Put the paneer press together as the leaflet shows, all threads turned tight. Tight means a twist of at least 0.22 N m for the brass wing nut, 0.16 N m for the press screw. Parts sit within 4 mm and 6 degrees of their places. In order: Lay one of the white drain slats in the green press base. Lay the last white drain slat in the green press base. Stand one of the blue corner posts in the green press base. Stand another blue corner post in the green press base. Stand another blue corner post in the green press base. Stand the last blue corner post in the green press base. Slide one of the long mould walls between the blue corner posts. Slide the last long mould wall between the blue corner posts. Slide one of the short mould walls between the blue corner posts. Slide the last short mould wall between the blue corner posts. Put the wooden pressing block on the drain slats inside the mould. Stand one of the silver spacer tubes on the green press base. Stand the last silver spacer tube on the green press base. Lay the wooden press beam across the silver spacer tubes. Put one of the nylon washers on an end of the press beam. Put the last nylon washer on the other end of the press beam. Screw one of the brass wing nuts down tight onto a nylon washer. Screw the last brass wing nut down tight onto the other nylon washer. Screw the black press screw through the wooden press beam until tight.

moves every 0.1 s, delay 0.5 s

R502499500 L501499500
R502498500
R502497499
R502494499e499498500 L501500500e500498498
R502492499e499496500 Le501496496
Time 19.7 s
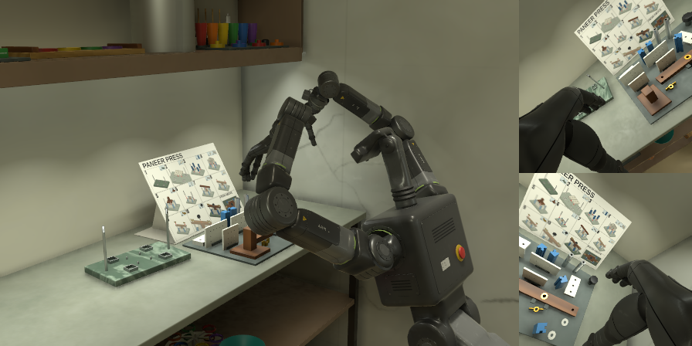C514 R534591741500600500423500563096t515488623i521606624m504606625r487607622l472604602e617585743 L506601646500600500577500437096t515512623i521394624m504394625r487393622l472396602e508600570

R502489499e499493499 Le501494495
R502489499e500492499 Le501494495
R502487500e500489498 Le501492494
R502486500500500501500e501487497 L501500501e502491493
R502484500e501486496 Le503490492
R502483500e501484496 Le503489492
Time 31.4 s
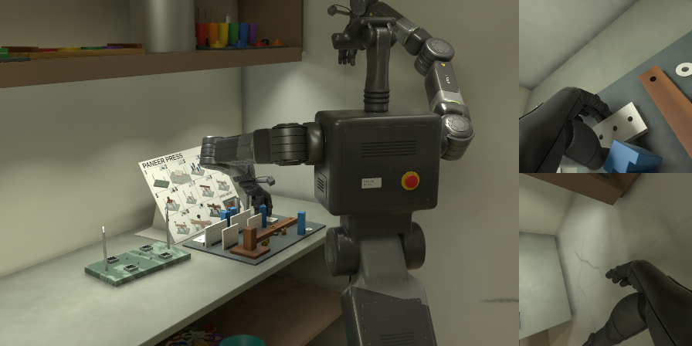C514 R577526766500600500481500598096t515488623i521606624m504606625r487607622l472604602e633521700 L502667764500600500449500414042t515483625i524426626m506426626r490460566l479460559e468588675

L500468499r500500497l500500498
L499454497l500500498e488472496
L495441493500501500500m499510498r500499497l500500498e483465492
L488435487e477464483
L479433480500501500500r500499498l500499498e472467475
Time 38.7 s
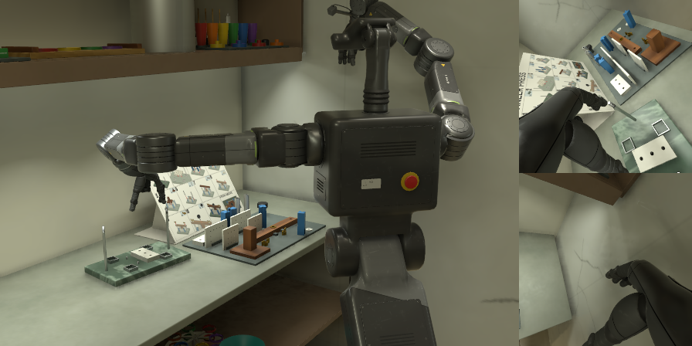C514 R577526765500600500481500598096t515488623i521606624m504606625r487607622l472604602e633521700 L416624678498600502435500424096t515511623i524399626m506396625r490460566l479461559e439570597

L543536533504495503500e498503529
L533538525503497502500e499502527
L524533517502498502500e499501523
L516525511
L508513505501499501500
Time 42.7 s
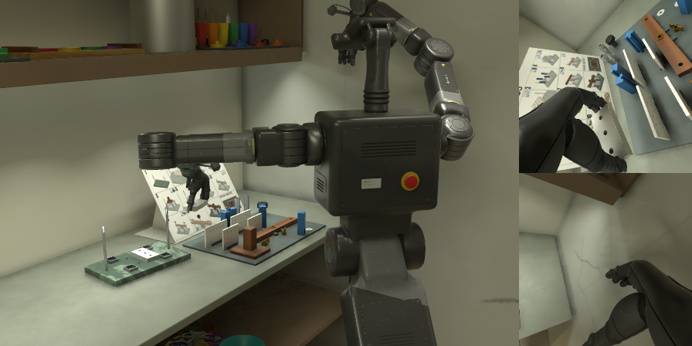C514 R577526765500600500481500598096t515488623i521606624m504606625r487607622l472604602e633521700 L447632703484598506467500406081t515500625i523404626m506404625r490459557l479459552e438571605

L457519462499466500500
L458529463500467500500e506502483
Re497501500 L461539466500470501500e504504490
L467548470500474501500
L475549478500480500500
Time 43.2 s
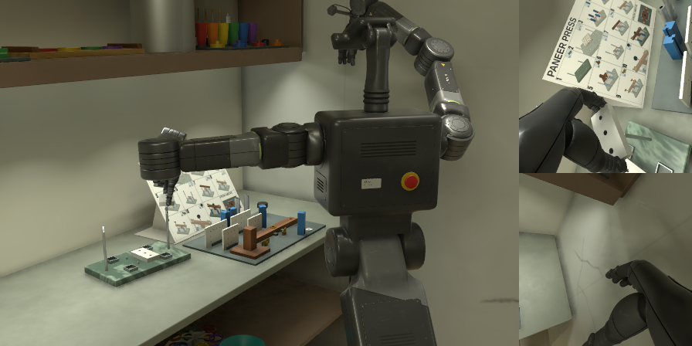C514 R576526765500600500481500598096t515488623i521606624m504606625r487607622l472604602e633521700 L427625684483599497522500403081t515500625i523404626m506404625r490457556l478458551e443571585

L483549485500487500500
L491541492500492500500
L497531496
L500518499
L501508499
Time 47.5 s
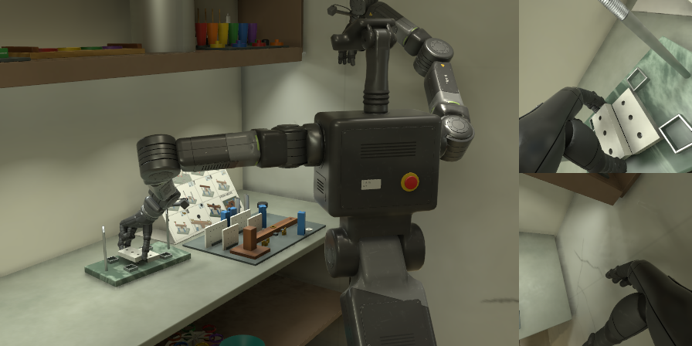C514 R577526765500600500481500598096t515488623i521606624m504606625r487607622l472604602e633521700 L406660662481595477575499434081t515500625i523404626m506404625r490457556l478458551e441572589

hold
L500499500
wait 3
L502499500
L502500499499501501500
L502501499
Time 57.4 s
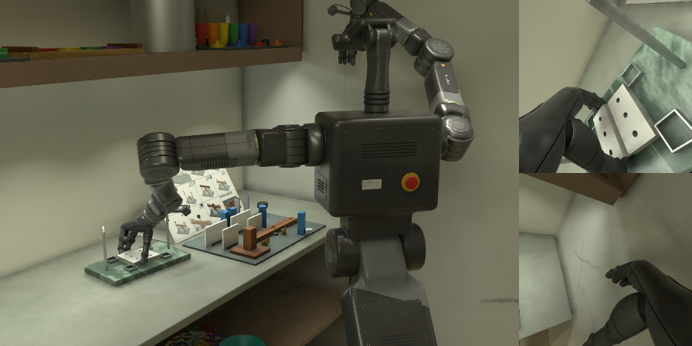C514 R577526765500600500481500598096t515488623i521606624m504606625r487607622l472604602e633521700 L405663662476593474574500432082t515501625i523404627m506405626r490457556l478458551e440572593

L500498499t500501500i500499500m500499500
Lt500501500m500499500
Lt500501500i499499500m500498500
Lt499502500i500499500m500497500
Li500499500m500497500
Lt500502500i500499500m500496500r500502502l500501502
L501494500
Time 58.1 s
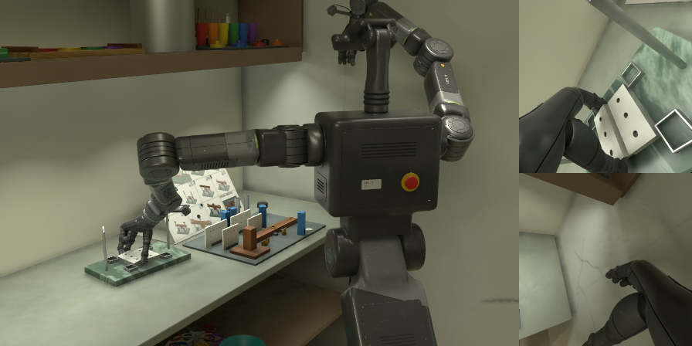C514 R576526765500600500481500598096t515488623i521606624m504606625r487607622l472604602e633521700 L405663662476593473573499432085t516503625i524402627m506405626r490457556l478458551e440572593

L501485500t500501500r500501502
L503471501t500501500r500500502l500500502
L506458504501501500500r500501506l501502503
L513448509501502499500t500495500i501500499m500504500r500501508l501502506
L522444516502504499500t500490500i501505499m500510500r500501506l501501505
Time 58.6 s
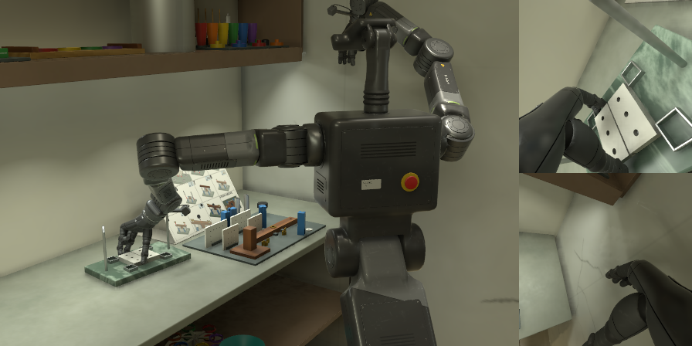C514 R577526765500600500481500598096t515488623i521606624m504606625r487607622l472604602e633521700 L405663661476593473573499432090t515506625i523401626m506400626r490457556l478458551e440572593

L532445524502506498500t500490500i501506499m500511500
L541451532502508497500t500490499i500505498m500511499
L548461538502509496500t500490500i500507499m500511500
L553471542503510495500t500489500i500511500m500512500
L555480543504510495500t500489500i500512500m500512500
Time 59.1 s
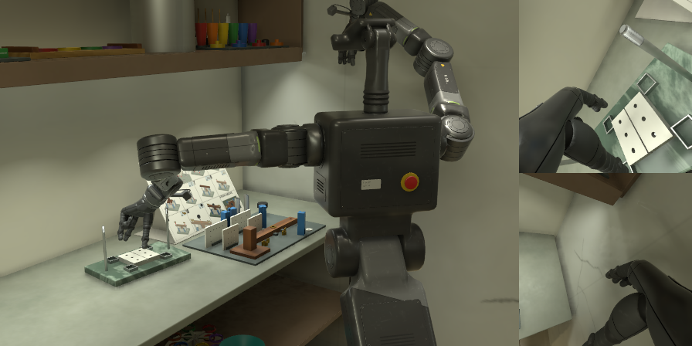C514 R577526765500600500481500598096t515488623i521606624m504606625r487607622l472604602e633521700 L406649663476594474573499431090t515506625i523402627m506400626r490460563l479461556e442571586

L556486543504510495500t500490500i500512500m500505500
L557491544503510495500t500497500i500507500m500505500
L557496544503511495500t500498500i500505500m500504500
L558500544503511495500t500501500i500501500m500501500e500497553
L557504543503511495500t500495499i500503499m500502499r500500499e503494553
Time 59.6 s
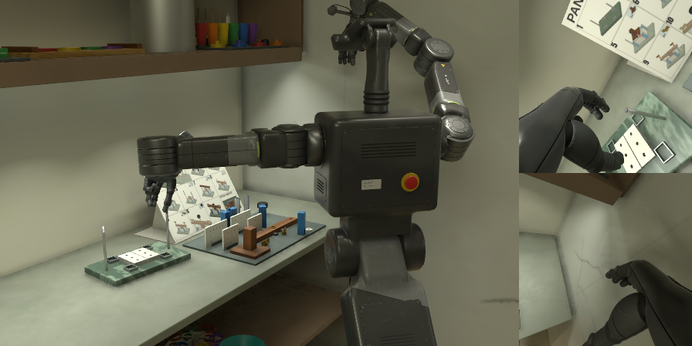C514 R577526765500600500481500598096t515488623i521606624m504606625r487607622l472604602e633521700 L425627680478596481563499422058t515489625i524414625m506418626r490460566l479461559e440571592

L556506544503510494500t500499500i500502500m500501500r499500500e508496554
L556509543502510494500t500497500i500502500m500502500r500500499
L556512543502510494500t500491499i499505500m500505499r500500498l500500498
L555514542503511495500t500499500i500501500m501500500r501500500l500500501
L555518542503511495500i500499500m500498500r500500501l500500501
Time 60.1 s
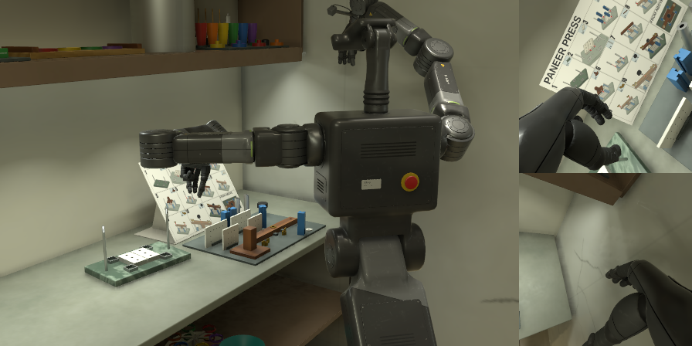C514 R576526765500600500481500598096t515488623i521606624m504606625r487607622l472604602e633521700 L452624703483598490548499412039t515481625i524426626m506427625r490460566l479461559e437571615

L554521541502510495500e525509548
L550523538501509495500e526510543
L543524533502508495500e525512536
L532524524502506496500
L521522515501504498500
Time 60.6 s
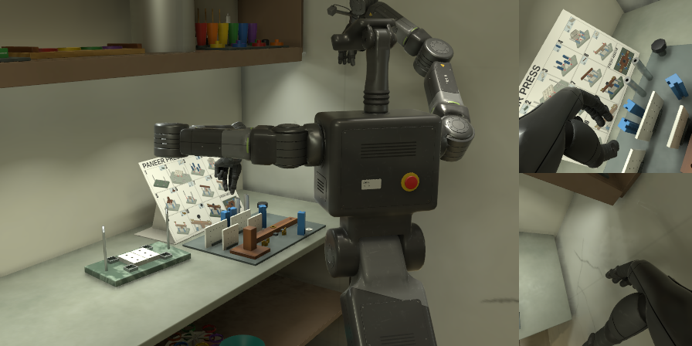C514 R576526766500600500481500598096t515488623i521606624m504606625r487607622l472604602e633521700 L478629726491600496532499405028t515474624i523431625m506431625r490460565l479461558e442571642

L511516508501502499500
hold
hold
hold
hold
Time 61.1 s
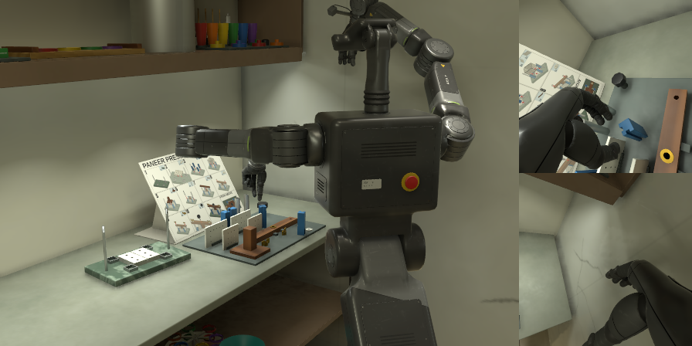C514 R577527766500600500481500598096t515488623i521606624m504606625r487607622l472604602e633521700 L500641745499600499517499402034t515478624i524428625m506428625r490460566l478461560e453577662

L499507499
L499515499
L499520499
L500516499t500497500i500502500m500502500
L500510499t500492500i500508500m500508500
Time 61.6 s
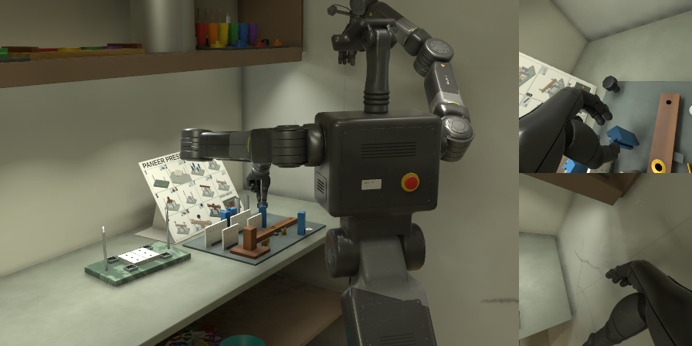C514 R577526765500600500481500598096t515488623i521606624m504606625r487607622l472604602e633521700 L502646747500600500516500401034t515478624i524428625m506428625r490460566l478461560e455579664

L501504499t500488500i500511500m500511500
Lt500489500i500511500m500512500
Lt500496498i500501499m500501499
Lt501487495i499503498m500502497r500500497l500500498
Lt502479492i498507497m500506496l501500497
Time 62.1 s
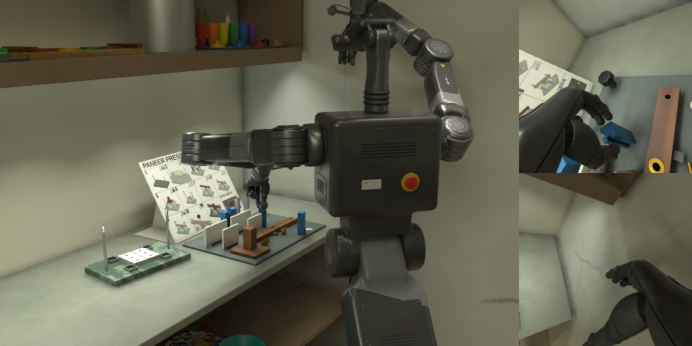C514 R577526766500600500481500598096t515488623i521606624m504606625r487607622l472604602e633521700 L502652747500600500516500401033t515477624i523429625m506428625r490460566l478461560e456583664

Li498509497m500509496r500500497
L501493499i499511497m499510496r500500497l501499497
L500483499r500500497
L498468498500499500500r500500497l500500498e495484497
L494455495r500500497l500500498e492477494
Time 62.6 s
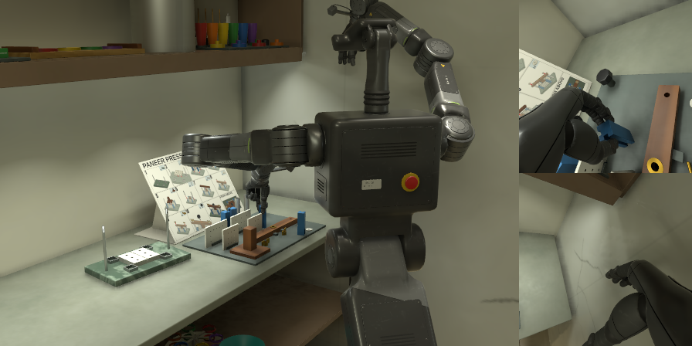C514 R577526765500600500481500598096t515488623i521606624m504606625r487607622l472604602e633521700 L502654747500600500516500401019t515470624i524436625m506435625r490460565l478461559e456583664

L486445491500497500500e487472488
L477441484500495500500r500499498l500499498e481473478
L465443477500492500500e478476470
L455449471500491500500e475480460
L447462467499489500500m500509497r500499499l500499498
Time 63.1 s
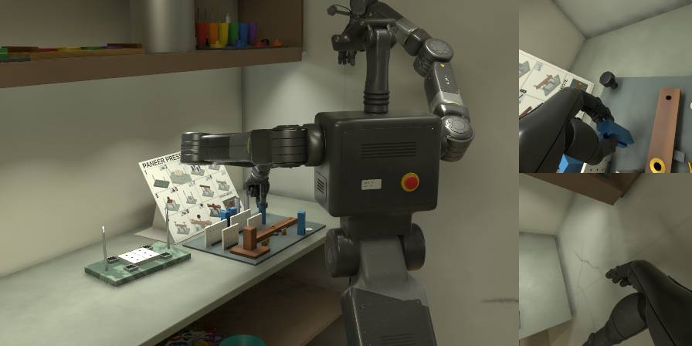C514 R577526765500600500481500598096t515488623i521606624m504606625r487607622l472604602e633521700 L501648747500600500516500401018t515469624i524436625m506435624r490460560l479460555e455581664

L442471464499488500500
L440481463499487500500
L439488462500488500500r499499499
L438495461500487500500
L438501460500487501500
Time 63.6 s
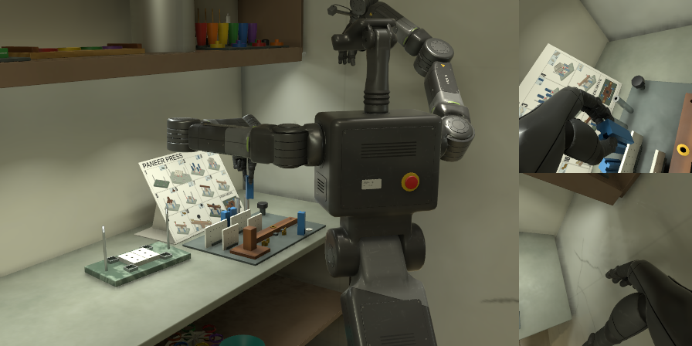C514 R577526765500600500481500598096t515488623i521606624m504606625r487607622l472604602e633521700 L489622738500600501525501403018t515469624i524436625m506435624r490459558l478459552e446569651

L439507461499487501500
L440512462499488500500
L441518463500488500500
L441523463500488501500
L444530465500488501500e504504466
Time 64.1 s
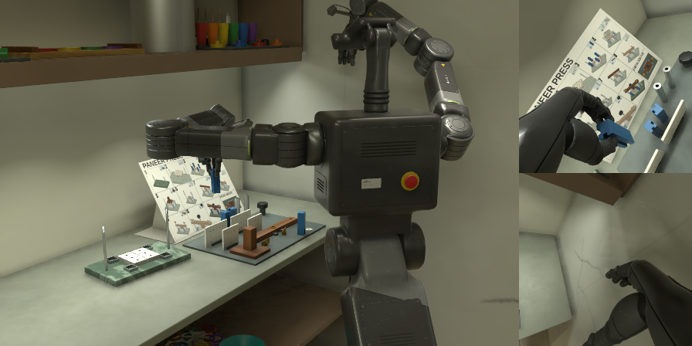C514 R576526765500600500481500598096t515488623i521606624m504606625r487607622l472604602e633521700 L460614719501600500545500411018t515469624i524436625m506435625r490458556l478458551e438568624

L447535467500489500500e503504473
Re497501500 L455541471500490500500e503505481
L465541478500492501500
L478538486500495501500
L489532492
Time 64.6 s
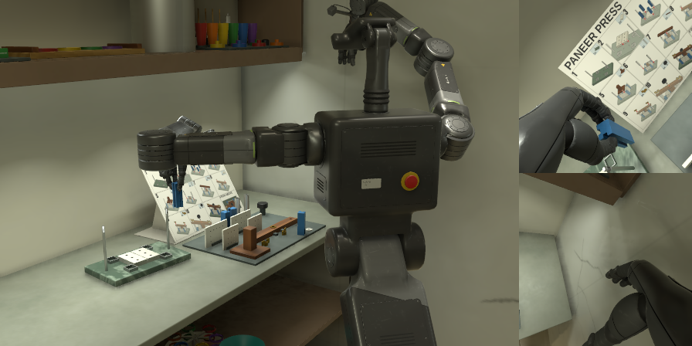C514 R576526765500600500481500598096t515488623i521606624m504606625r487607622l472604602e633521700 L431621699500600500563500422018t515469624i524436625m506435625r490458556l478458551e438570601

L497520497
hold
L501500500
hold
hold
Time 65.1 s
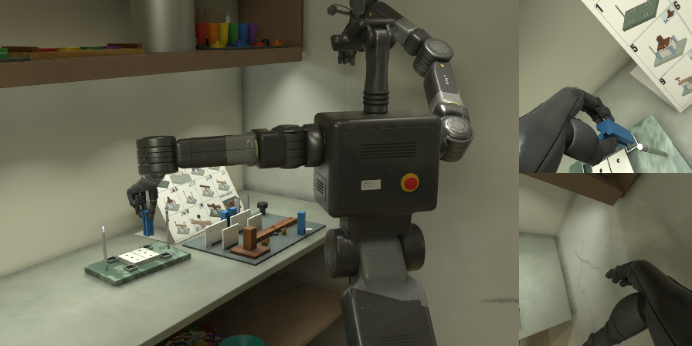C514 R576526765500600500481500598096t515488623i521606624m504606625r487607622l472604602e633521700 L411640686500600500574500432018t515469624i524436625m506435625r490458556l478458551e440571593

L501499499501498501500
L501500499503496502500
L501502498503496502500
L502504499
L502505499501499500500
L501505500t503482494r500499499
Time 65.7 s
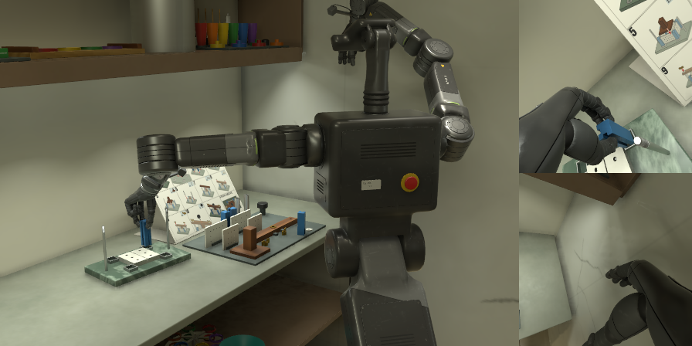C514 R577526765500600500481500598096t515488623i521606624m504606625r487607622l472604602e633521700 L410646685500600500574500433018t515469624i524436625m506435625r490458556l478458551e440571595

L500504500
L501504500
L502504499
hold
hold
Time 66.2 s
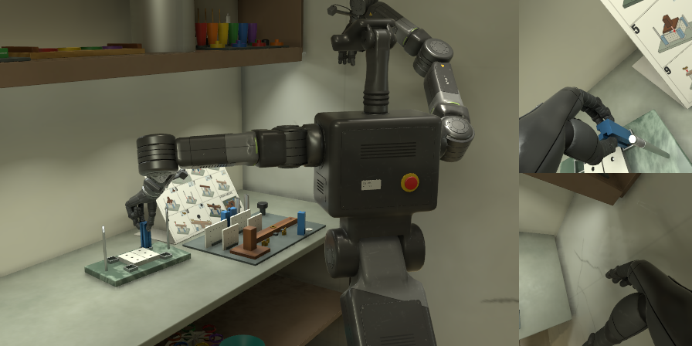C514 R577526765500600500481500598096t515488623i521606624m504606625r487607622l472604602e633521700 L410648685498600503577503436018t515469624i524436625m506435625r490458556l478458551e440571594

L501498500t502486496i498508497m500507497
Lt501495499i499503499m500502499
Lt500501500i500499500m500499500
L501498500t500501500i501499500
Lt500501500i501498500m500498500
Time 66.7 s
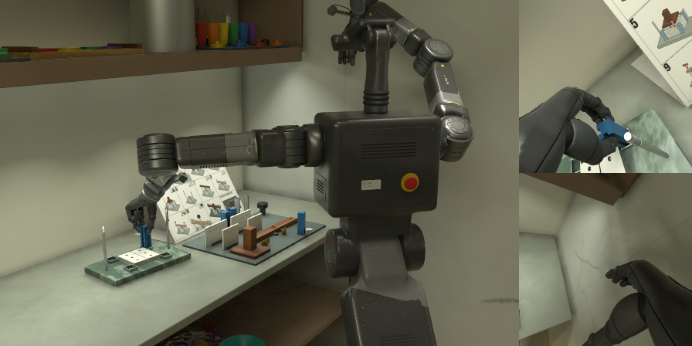C514 R577526765500600500481500598096t515488623i521606624m504606625r487607622l472604602e633521700 L410650685498600503577504436018t516469624i524436625m506436625r490457556l478458550e440572595

Lt500502500i500498500m500498500
Lt500505500i500495500m500495500r500501501l500501501
L501496499t500505500m500496500r500501502l501503503
L501487499i500497500r500502506l500501504
L502475500t500503500i500498500m500498500r500501504l500501503
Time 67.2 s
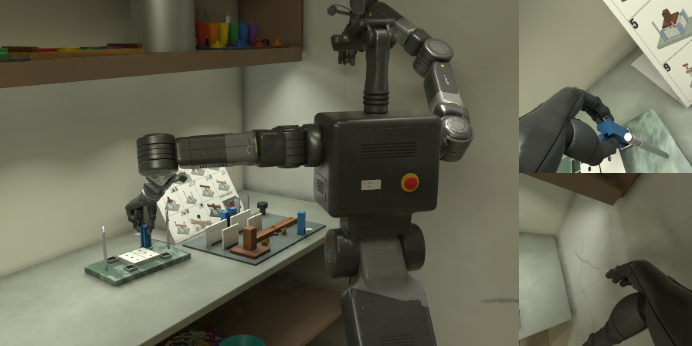C514 R576526765500600500481500598096t515488623i521606624m504606625r487607622l472604602e633521700 L410650685498600503577504436022t515471624i524435625m506434625r490457556l478458550e440572595

L506460504l501501506
L514451510500501500500r500502503l501501504
L530450523499503500500r500502503l501500504
L544460534499504500500r500501503
L555476543499505500500
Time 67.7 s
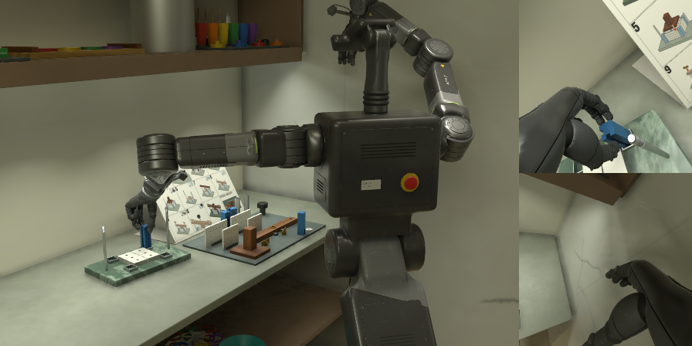C514 R576526765500600500481500598096t515488623i521606624m504606625r487607622l472604602e633521700 L410647685498600503577504436032t515476624i524429625m506429625r490459560l478460554e440571594

L558490547499506500500r500499502
L560501548499506499500e498498557
L560508547499506499500e502497560
L560513546499505500500e507498562
L559518545499505500500e512504562
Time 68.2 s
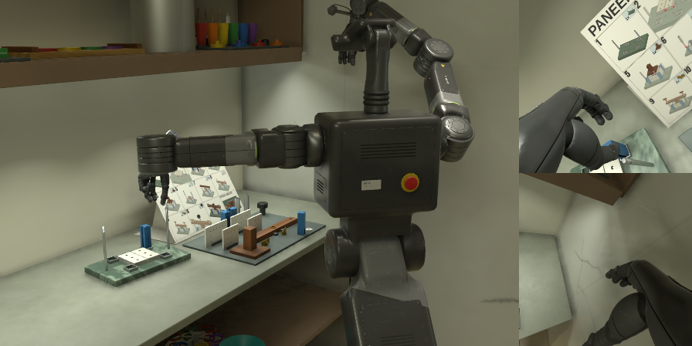C514 R577526765500600500481500598096t515488623i521606624m504606625r487607622l472604602e633521700 L422627695498600503574503433035t515478624i524428625m506428625r490461564l479461559e439571597

L557521544500505500500e517505561
L556524542500505499500
L550525537500505500500
L542523531500504500500
L530521522500503500500
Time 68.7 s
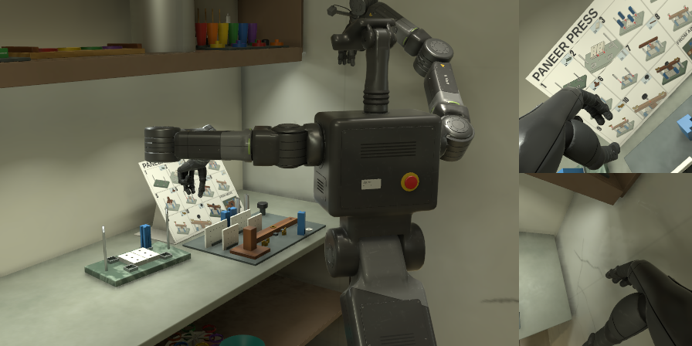C514 R577527766500600500481500598096t515488623i521606624m504606625r487607622l472604602e633521700 L449630720499600501568501426035t515478624i524428625m506428625r490460566l479461560e438570624

L519517513
L509508505
L503502501
hold
hold
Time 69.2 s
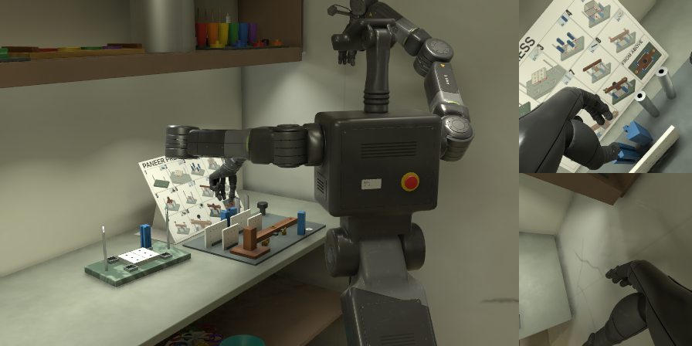C514 R577526766500600500481500598096t515488623i521606624m504606625r487607622l472604602e633521700 L472642740499600500562500421035t515478624i524428625m506428625r490460566l479461560e447575652

L501500499
L501507499
L501514498
L501517498
L501516498t500498500i499503500m500502500e502504502
L500510499t500492500i499508500m500508500
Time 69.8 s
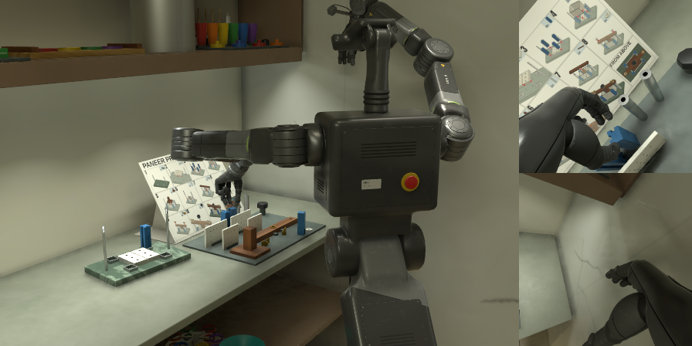C514 R576526765500600500481500598096t515488623i521606624m504606625r487607622l472604602e633521700 L475646742500600500561500421035t515478624i524428625m506428625r490460566l479461560e450577657

L501504499t500489500i500512500m500511500
Lt500490500i500511500m500512500
Lt500501500i500501500m499500500
Lt501492497i499502498m500501498r500500499l500500499
Lt502483494i499505497m500505496r500500497l500500497
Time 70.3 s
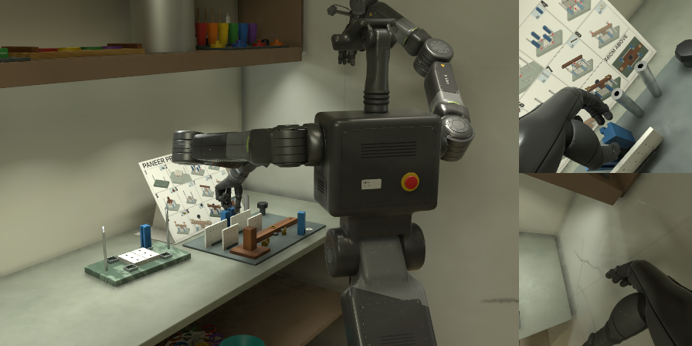C514 R576526765500600500481500598096t515488623i521606624m504606625r487607622l472604602e633521700 L475652742500600500561500421034t515478624i524429625m506428625r490460566l479461560e451580658

Lt502478493i498509497m500509496
L501493499t502481494i498510497r500500497l501499497
L501483499t502481494i498511497r500500497l501499498
L500468498l501499498
L499454497m499509497r500500497l500500498
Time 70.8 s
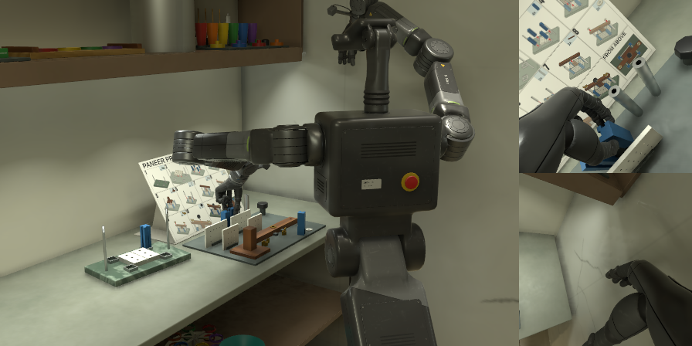C514 R577526765500600500481500598096t515488623i521606624m504606625r487607622l472604602e633521700 L475653742500600500561500421021t515473624i524437626m506436625r490460566l479461559e451580658

L494445490
L487439481500499500500r500499497l500500498e485476477
L477450466500497500500e479479463
L467470453500496500500e476487450
L459490442499496500500t501481494r500499499l500499498
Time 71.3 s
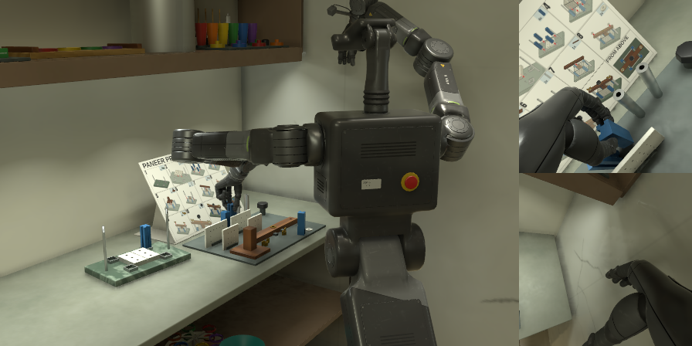C514 R576526766500600500481500598096t515488623i521606624m504606625r487607622l472604602e633521700 L475648742500600500561500421019t515470624i523436625m507436625r490460561l479460555e450578657

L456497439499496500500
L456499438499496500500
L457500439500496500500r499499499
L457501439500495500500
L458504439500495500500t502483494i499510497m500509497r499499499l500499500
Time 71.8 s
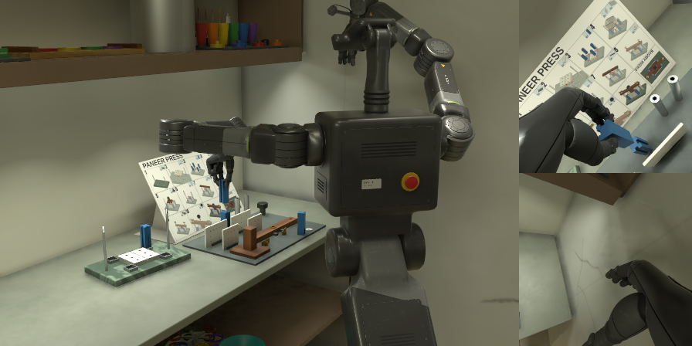C514 R577526766500600500481500598096t515488623i521606624m504606625r487607622l472604602e633521700 L467625730500600501564501423019t515470624i523437625m506436625r490459557l479460553e442569642

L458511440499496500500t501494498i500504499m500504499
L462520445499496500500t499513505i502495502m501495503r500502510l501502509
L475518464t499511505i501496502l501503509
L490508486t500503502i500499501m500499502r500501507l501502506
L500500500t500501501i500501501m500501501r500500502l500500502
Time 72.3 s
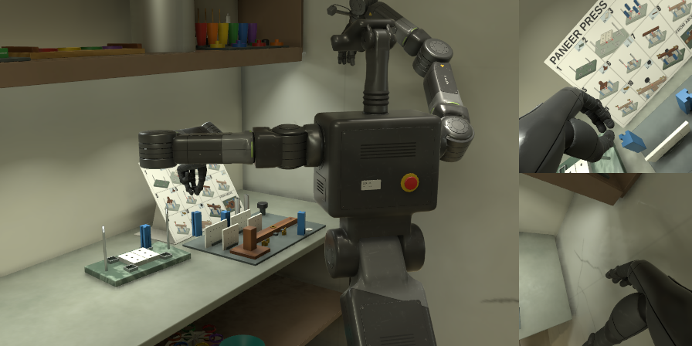C514 R576526765500600500481500598096t515488623i521606624m504606625r487607622l472604602e633521700 L447625699500600501569501427000t516456620i522445623m506444622r490458556l478459551e438571606

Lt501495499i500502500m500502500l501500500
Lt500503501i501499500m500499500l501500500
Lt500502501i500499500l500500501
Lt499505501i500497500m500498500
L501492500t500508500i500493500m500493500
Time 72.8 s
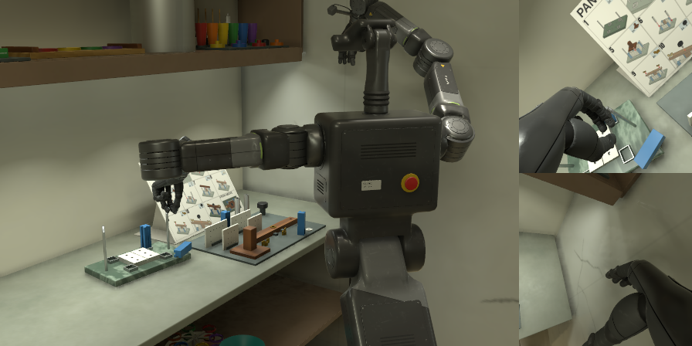C514 R576526765500600500481500598096t515488623i521606624m504606625r487607622l472604602e633521700 L433631677500600500573500431007t515464623i523442625m506441625r490460565l479461559e444571582

L502483502501499499500t500513500i500488500m500488500
L507473510504497497500t500514500i500486500m500486500l500500499
L512468520507493493500
L517475527512489489500
L519490529517484486500
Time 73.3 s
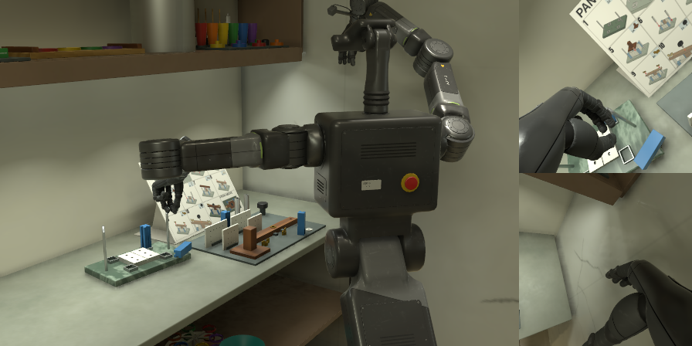C514 R577526765500600500481500598096t515488623i521606624m504606625r487607622l472604602e633521700 L433631678500600500573500431007t515464624i523442625m506442625r490460566l479461560e444571583

L514513513521482485500
Re499500500 L507531491523481485500e511505470
Re499500500 L500546470522482487500e517507455
Re499500500 L497553461519485490500e519510456
Re499499500 L497554465514490494500e516513469
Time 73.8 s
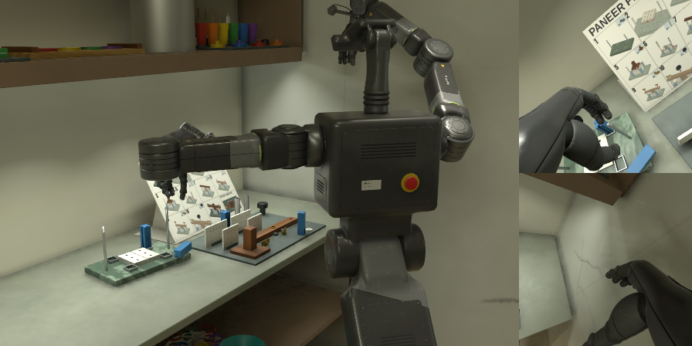C514 R577526765500600500481500598096t515488623i521606624m504606625r487607622l472604602e633521700 L437620685508599510578500438039t515480624i524426625m506426625r490460566l478461559e442571586

L497552475509494496500m500499501e511518483
L499542488504497498500e503515497
L500531495501498499500e498509506
L501517499e496501508
L501507499500500500500e498500505
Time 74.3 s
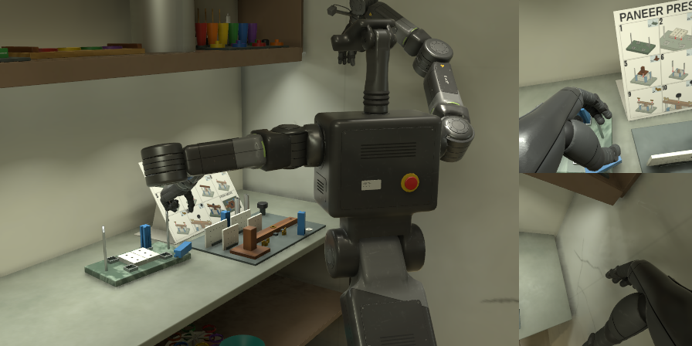C514 R577526765500600500481500598096t515488623i521606624m504606625r487607622l472604602e632521700 L440635682519586547593500463039t515480624i524426625m506427624r490460566l478461559e448574574

L500500500e499499503
hold
hold
L501499500
hold
